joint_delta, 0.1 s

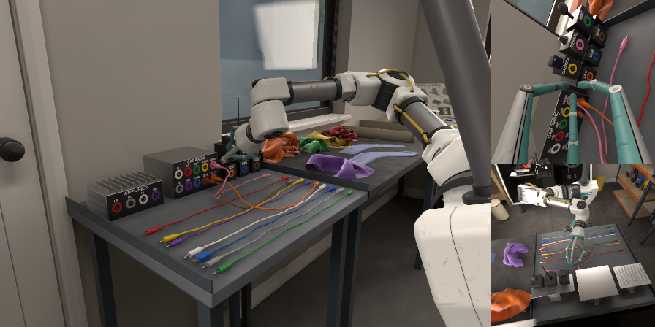R joints 147 39 -109 106 -126 84 91, 806 -215 111, 81 -35 -47, -43 19 -88, 21, tips 0 -16 199, 14 9 200, -15 9 199. Torso joints 99. Base. Camera 87 522 357, 64 -72 -26, -75 -66 0

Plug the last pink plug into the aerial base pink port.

R492467508433552573522500t500500500i501500500m500500500 B500500500
